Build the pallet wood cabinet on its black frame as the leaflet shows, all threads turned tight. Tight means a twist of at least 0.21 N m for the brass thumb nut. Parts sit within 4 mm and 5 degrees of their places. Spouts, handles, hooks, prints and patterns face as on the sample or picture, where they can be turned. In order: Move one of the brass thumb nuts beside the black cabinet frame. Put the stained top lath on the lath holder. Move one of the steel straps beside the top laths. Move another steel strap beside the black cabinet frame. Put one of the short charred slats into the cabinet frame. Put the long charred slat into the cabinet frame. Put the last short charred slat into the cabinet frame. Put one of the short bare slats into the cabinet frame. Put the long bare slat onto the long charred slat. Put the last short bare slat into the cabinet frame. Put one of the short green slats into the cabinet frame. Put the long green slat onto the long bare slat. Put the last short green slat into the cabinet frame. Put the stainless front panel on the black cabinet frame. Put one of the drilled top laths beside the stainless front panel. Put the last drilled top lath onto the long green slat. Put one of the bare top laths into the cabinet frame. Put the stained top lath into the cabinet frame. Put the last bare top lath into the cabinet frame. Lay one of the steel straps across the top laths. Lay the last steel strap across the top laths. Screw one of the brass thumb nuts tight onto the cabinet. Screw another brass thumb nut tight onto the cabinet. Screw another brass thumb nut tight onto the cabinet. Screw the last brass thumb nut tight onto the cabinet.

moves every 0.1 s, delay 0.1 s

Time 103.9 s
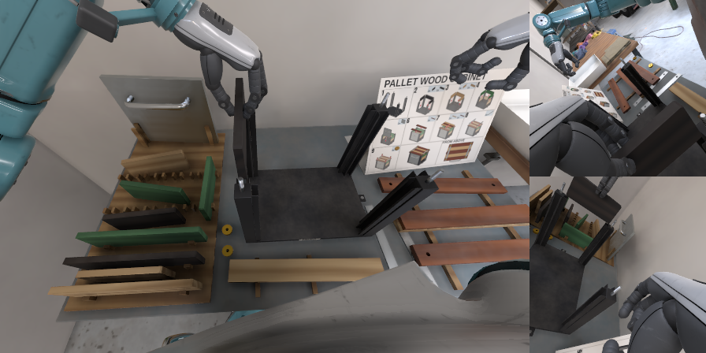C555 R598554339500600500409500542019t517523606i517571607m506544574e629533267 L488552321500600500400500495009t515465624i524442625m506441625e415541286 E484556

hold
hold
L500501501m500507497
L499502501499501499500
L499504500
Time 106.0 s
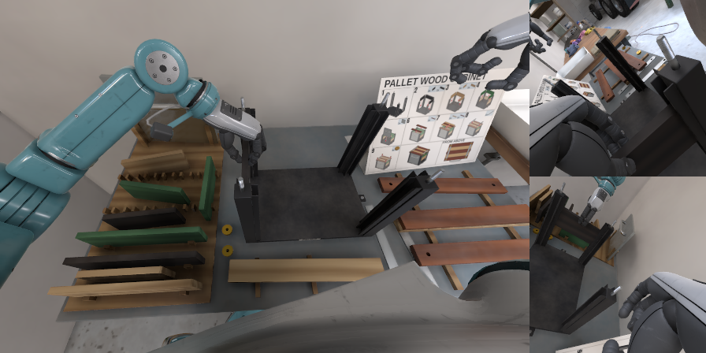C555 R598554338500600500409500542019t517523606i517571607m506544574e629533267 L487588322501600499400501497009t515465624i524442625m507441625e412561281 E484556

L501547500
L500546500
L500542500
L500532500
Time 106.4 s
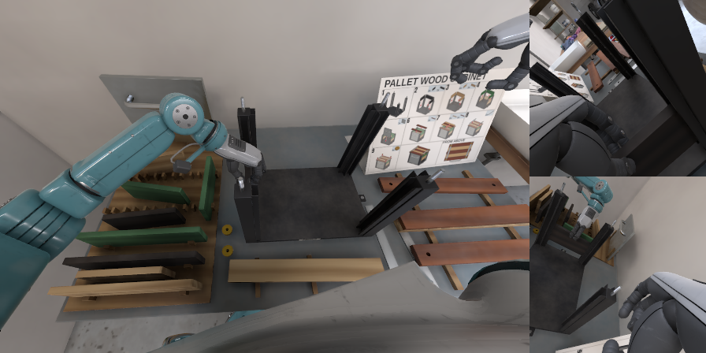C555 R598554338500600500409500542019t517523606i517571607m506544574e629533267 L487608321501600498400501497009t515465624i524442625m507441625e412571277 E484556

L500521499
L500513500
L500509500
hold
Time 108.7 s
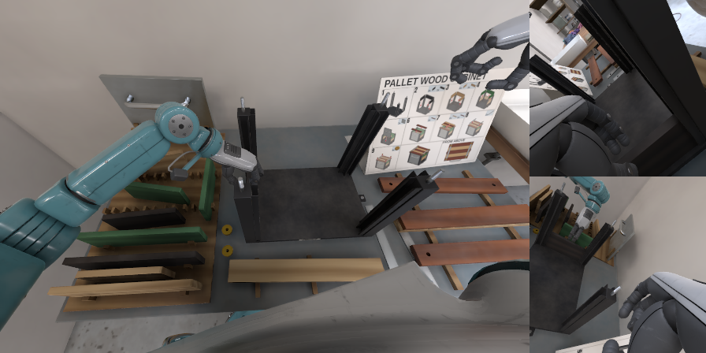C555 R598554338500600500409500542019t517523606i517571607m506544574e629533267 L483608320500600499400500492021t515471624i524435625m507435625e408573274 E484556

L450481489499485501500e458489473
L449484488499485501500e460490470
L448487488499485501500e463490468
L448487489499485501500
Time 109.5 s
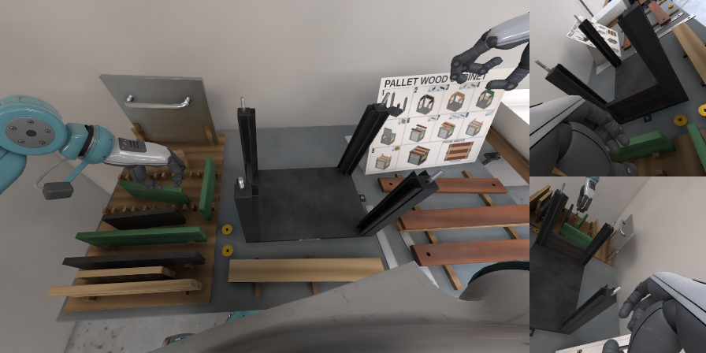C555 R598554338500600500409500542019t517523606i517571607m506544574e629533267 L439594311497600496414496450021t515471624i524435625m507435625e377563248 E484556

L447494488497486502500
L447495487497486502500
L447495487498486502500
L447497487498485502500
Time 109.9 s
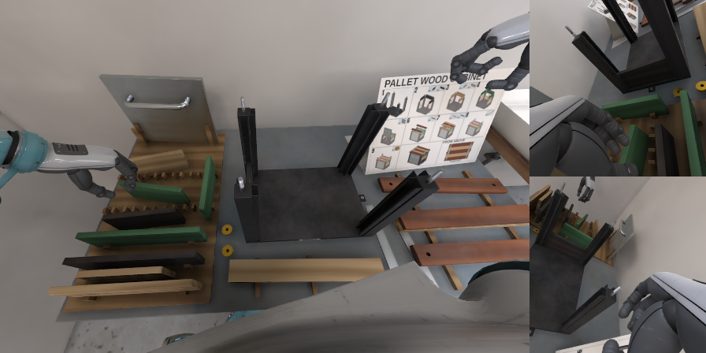C555 R598554338500600500409500542019t517523606i517571607m506544574e629533267 L416592306496600492426491433021t515471624i524435625m507435625e369556232 E484556

L447500487498485502500
L446503487497485501500
L447507488498485501500
L448512488498485501500
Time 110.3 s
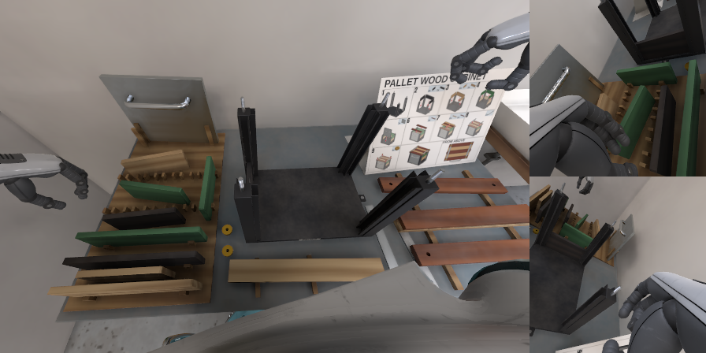C555 R598554338500600500409500542019t517523606i517571607m506544574e629533267 L393591300496599488444488418021t515471624i524435625m507435625e366549219 E484556

L452517489498486501500
L458521491498487501500
L471522494499491501500
L484520496500495501500
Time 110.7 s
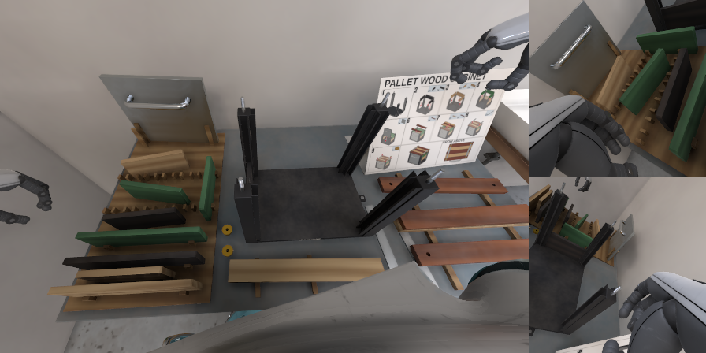C555 R598554338500600500409500542019t517523606i517571607m506544574e629533267 L373598296498599484462485409021t515471624i524435625m507435625e365546211 E484556

L494512499
L499504500
hold
hold
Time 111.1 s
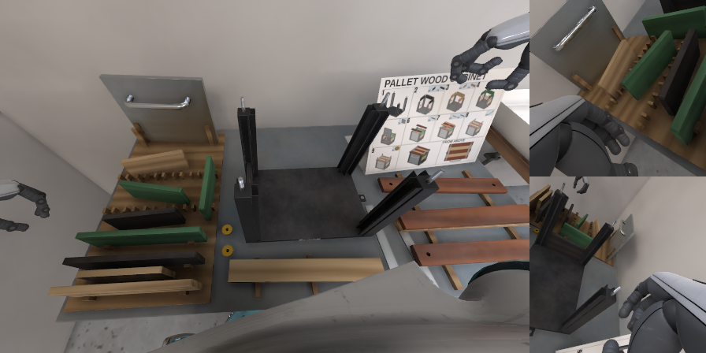C555 R598554338500600500409500542019t517523606i517571607m506544574e629533267 L368604295498599484466484407021t515471624i524435625m507435625e365546210 E484556

hold
B498495500
B495486500
B491476499
B488467499
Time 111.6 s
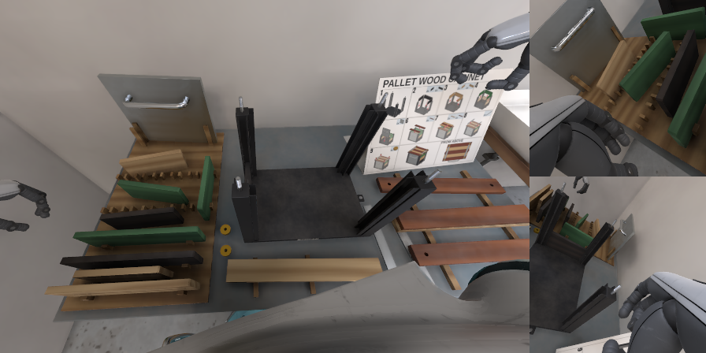C555 R599553338500600500409500542019t517523606i517571607m506544574e630533267 L369604295498599484466484407021t515471624i524435625m507435625e366546210 E484556

B485460499
B482453499
B479447498
B478442498
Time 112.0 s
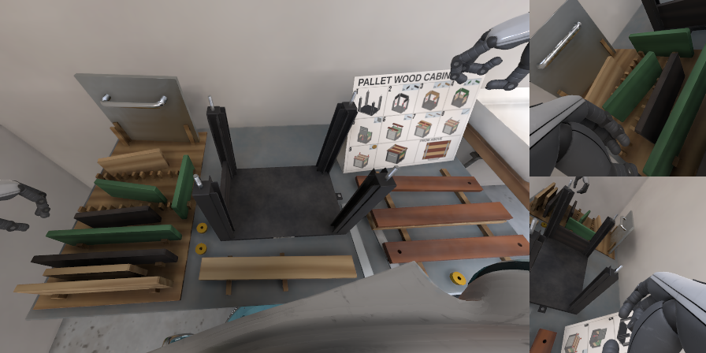C555 R598554338500600500409500542019t517523606i517571607m506544574e629533267 L368604295498599484466484407021t515471624i524435625m507435625e366546210 E484556

B477440499
B477439499
B477439498
B477440498
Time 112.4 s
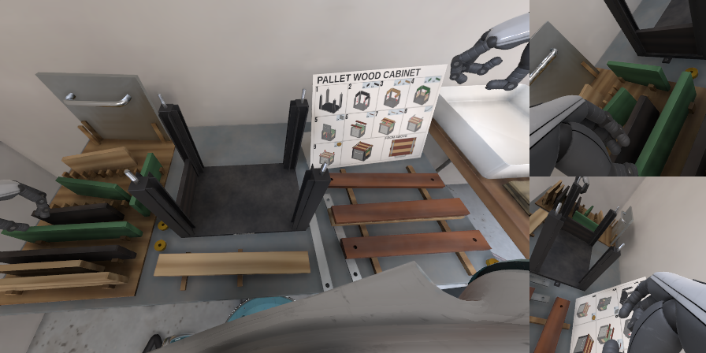C555 R598554338500600500409500542019t517523606i517571607m506544574e629533267 L368604295498599484466484407021t515471624i524435625m507435625e365546210 E484556

B478444499
B480449499
B483454499
B486461499
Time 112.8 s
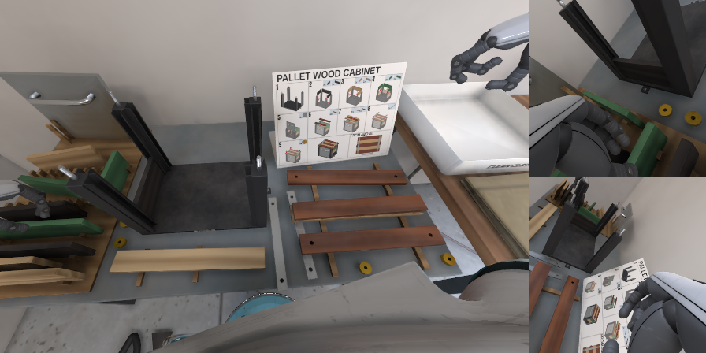C555 R598554338500600500409500542019t517523606i517571607m506544574e629533267 L368603295498599484466484407021t515471624i524435625m507435625e365546210 E484556

B489470499
B492479499
B495488499
hold
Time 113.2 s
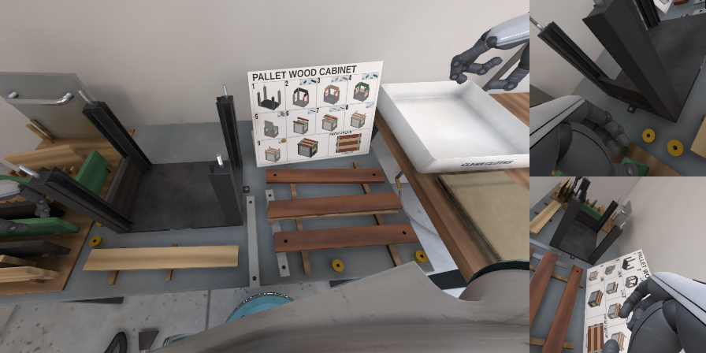C555 R598554338499600500409499542019t517523606i517571607m506544574e629533267 L368603295498599484466484407021t515471624i524435625m507435625e365546210 E484556

hold
hold
hold
hold
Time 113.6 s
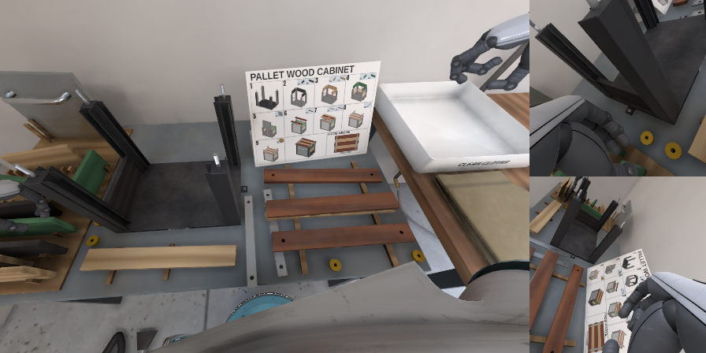C555 R598554338500600500409500542019t517523606i517571607m506544574e629533267 L368604295498599484466484407021t515471624i524435625m507435625e365546210 E484556

hold
hold
E505499
E526495
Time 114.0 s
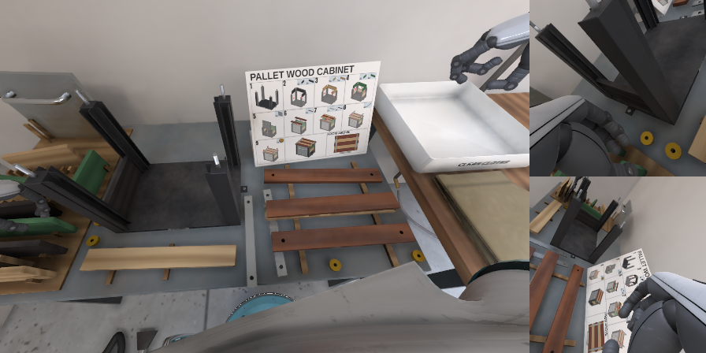C555 R599554338500600500409500542019t517523606i517571607m506544574e629533267 L368604295498599484466484407021t515471624i524435625m507435625e365546210 E484556

E558489
E589483
E607480
E605481
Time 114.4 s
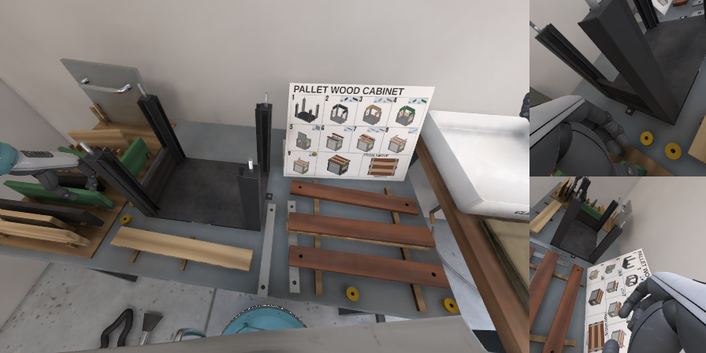C552 R622555308500600500424500565019t517523606i517571607m506544574e633534231 L389604326494599485443484419021t515471624i524435625m507435625e364547245 E499553

E585484
E552490
hold
hold
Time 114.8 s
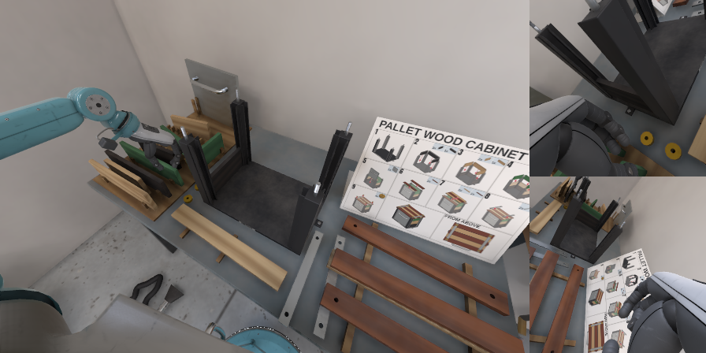C548 R641556260500600500450500587019t517523606i517571607m506544574e625535184 L427606356489599488419484444021t515471624i524435625m507435625e376548289 E519549

hold
hold
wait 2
L496491501500499500500
L491483504500497500500
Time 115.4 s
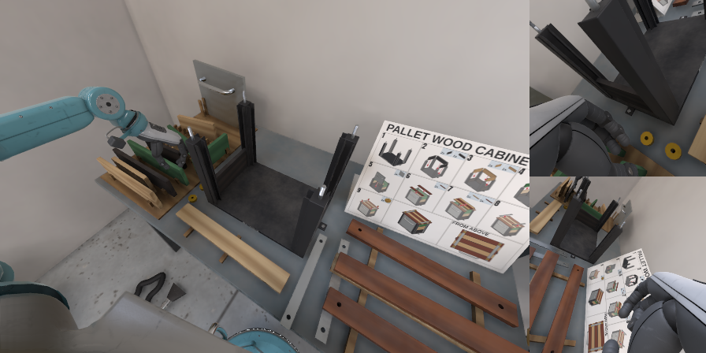C548 R641556257500600500452500588019t517523606i517571607m506544574e624535181 L430606357489599488418484445021t515471624i524435625m507435625e377548291 E520549

L481478509500493501500
L469480513500490502500
L458487517500489502500
L452496519500488502500
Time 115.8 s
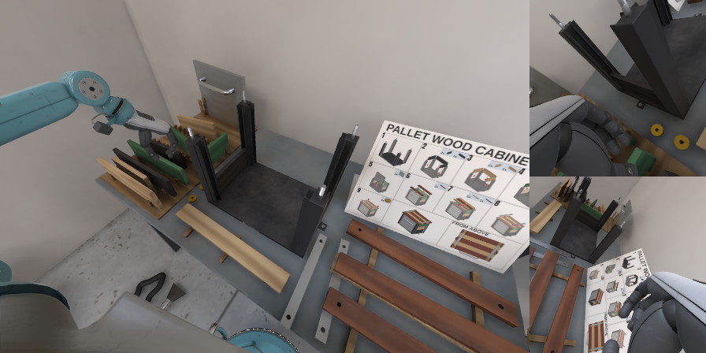C548 R641556257500600500452500588019t517523606i517571607m506544574e624535181 L421598361489599487424483438021t515471624i524435625m507435625e376545290 E520549

L451506519499487502500
L452515519499488503500
L459525517500488503500
L467531513500489502500
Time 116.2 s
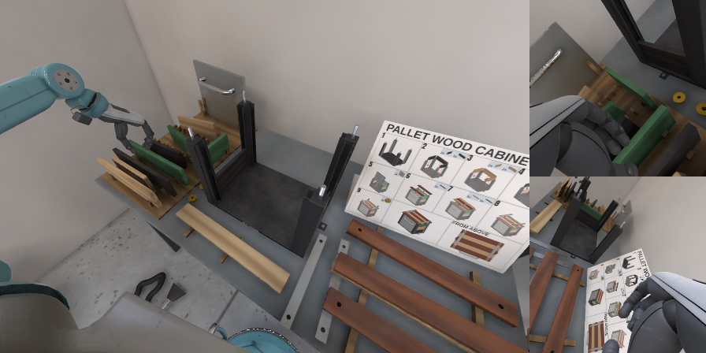C548 R641556257500600500452500588019t517523606i517571607m506544574e624535181 L401599369489598484437481425021t515471624i524435625m507435625e377546291 E520549

L480529508500492502500
L490524504
L497514501500499501500
L500505501
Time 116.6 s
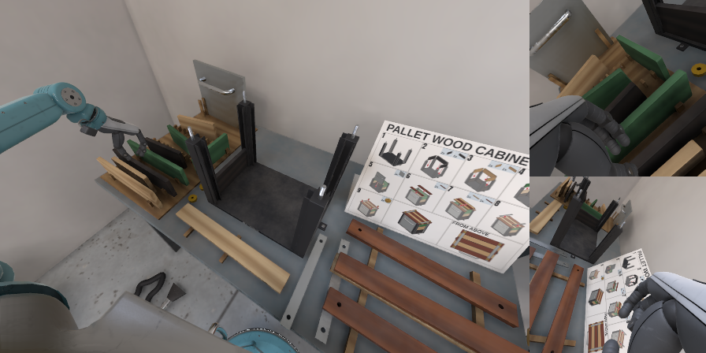C548 R641556257500600500452500588019t517523606i517571607m506544574e624535181 L391611373489598482446479418021t515471624i524435625m507435625e379551293 E520549

hold
L500500500
hold
hold
L500505500
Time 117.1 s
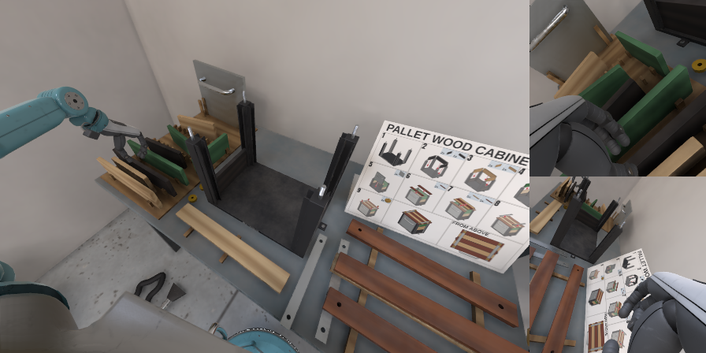C548 R641556257500600500452500588019t517523606i517571607m506544574e624535181 L391612374489598482447479418021t515471624i524435625m507435625e379551293 E520549

L499510500
L499512500
L500509500
L500507500
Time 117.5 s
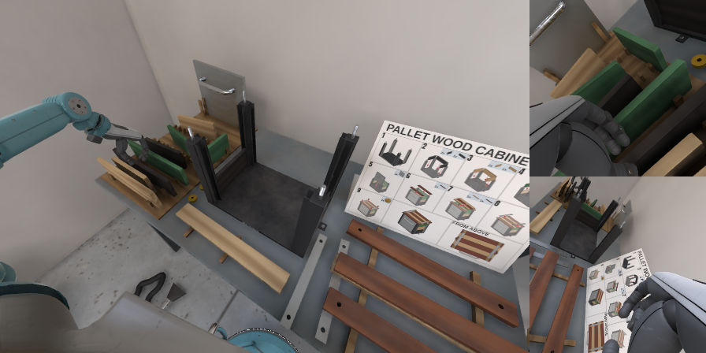C548 R641556257500600500452500588019t517523606i517571607m506544574e624535181 L391616373489598482447479418021t515471624i524435625m507435625e379553293 E520549

L500507500
L500506500
L500505500
hold
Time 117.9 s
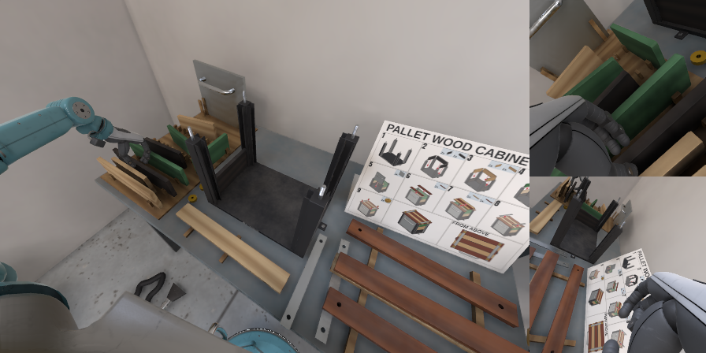C548 R641556257500600500452500588019t517523606i517571607m506544574e624535181 L391619374489598483447479418021t515471624i524435625m507435625e380554294 E520549

hold
hold
Lt500495500i500505500m500505500
hold
Li500505500m500505500
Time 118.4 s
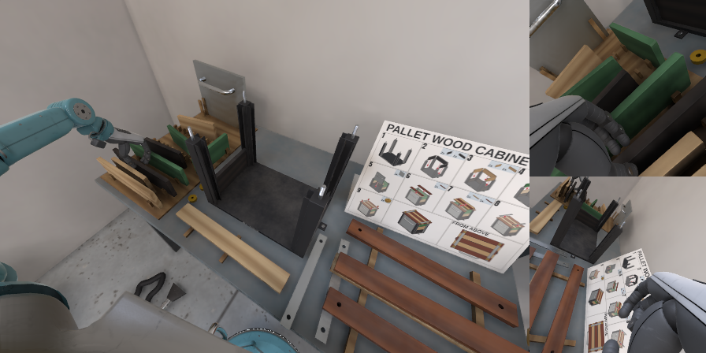C548 R641556257500600500452500588019t517523606i517571607m506544574e624535181 L391619373489598483447479418019t515470624i524436625m507436625e380554294 E520549

Lt500496500i500505500m500505500
Lt500501500i500503500m500501500
Lt501492498i499503499m500502499
Lt502484495i498506498m499505497
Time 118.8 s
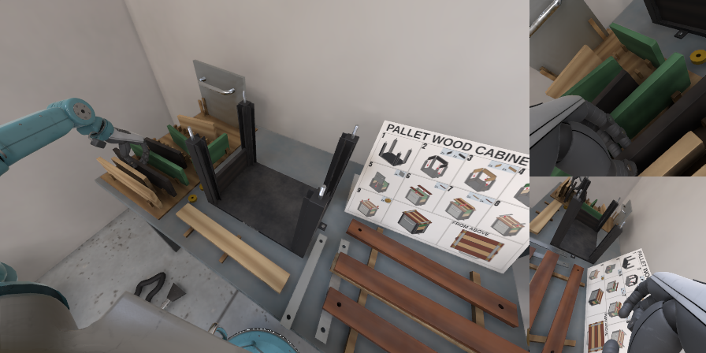C548 R641556257500600500452500588019t517523606i517571607m506544574e624535181 L391619373489598483447479418012t515468625i524441626m507441626e380554294 E520549

Lt502478492i498508497m499509496
L500496500i498509496
L500490500t502480493i498511496m500510496
L500478500
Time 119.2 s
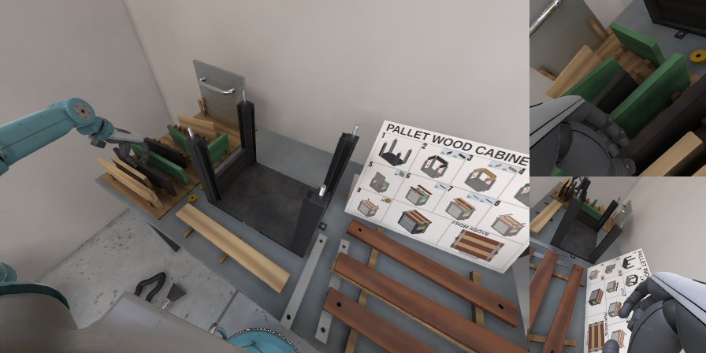C548 R641556257500600500452500588019t517523606i517571607m506544574e624535181 L391619373489598482447479418009t515465624i523441626m506441625e380554294 E520549

L500466500
L500459500
L500461500
L504466501
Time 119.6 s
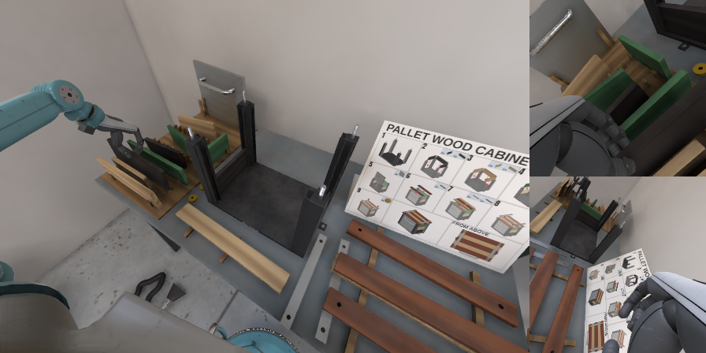C548 R641556257500600500452500588019t517523606i517571607m506544574e624535181 L391606374488598483447479418009t515465624i523441626m507441626e378549293 E520549

L511472503
L521472507
L531470511501500499500
L538467513e513498517
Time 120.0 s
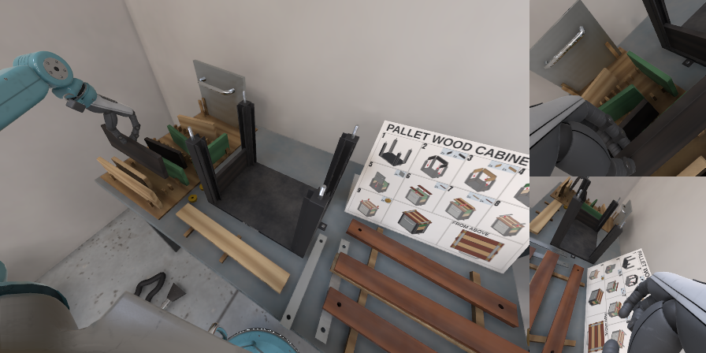C548 R641556257500600500452500588019t517523606i517571607m506544574e624535181 L395593375489598483447479418009t515465624i523441626m507441626e379548295 E520549

L540467513m498511495e518498523
L542468512
L543470512
L543470510501500499500
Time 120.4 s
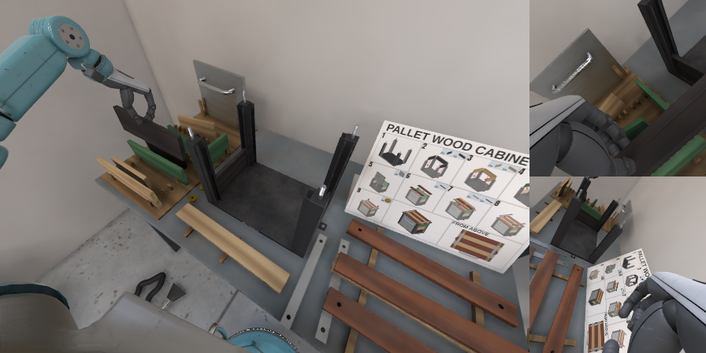C548 R641556257500600500452500588019t517523606i517571607m506544574e624535181 L412579380489598484447480418009t515465624i523441626m506441625e387547303 E520549

L544470508
L545471505
L546472502501500500500
L546473499501500499500
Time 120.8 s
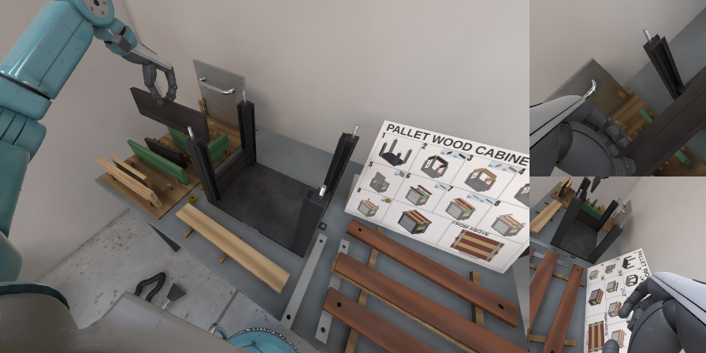C548 R641556257500600500452500588019t517523606i517571607m506544574e624535181 L432566383490598484447481418009t515465624i523441626m506441625e398545313 E520549

L546474495501500499500
L547476493501500499500
L548477491501500499500e523489511
L548478490e524488510
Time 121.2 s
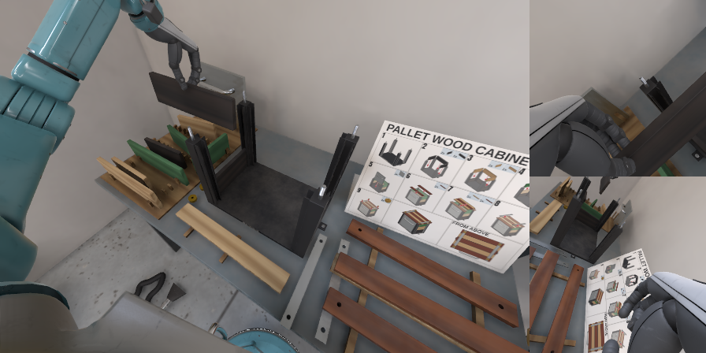C548 R641556257500600500452500588019t517523606i517571607m506544574e624535181 L452555382491599486447483417009t515465624i523441626m506441625e408542319 E520549

L548479490501500499500
L549481491
L550482491501500499500
L550484492t501481493
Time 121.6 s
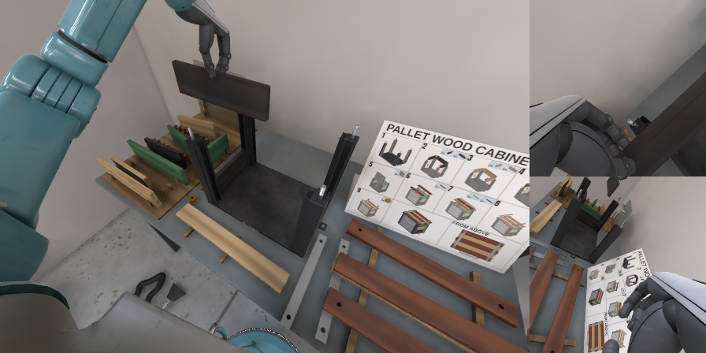C548 R641556257500600500452500588019t517523606i517571607m506544574e624535181 L473546377492599487447485417009t515465624i523441626m506441625e421537324 E520549

L551486493501501499500
L552489494502501499500
L552493494502500499500
L549498494502500499500
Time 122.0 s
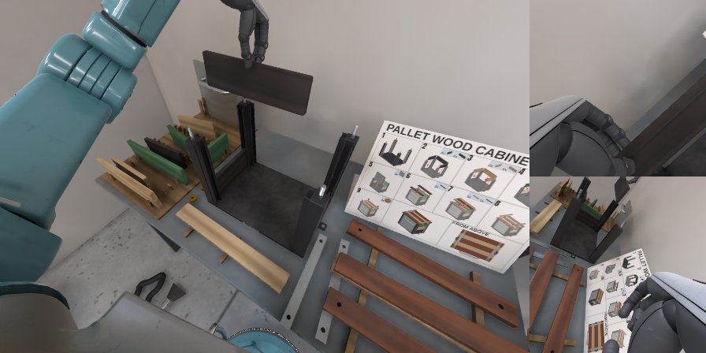C548 R641556257500600500452500588019t517523606i517571607m506544574e624535181 L495540374493599489446487417009t515465624i523441626m506441625e437531326 E520549

L544504495502500498500
L537512497
L528522498501500499500e513509499
L518526498e503513500
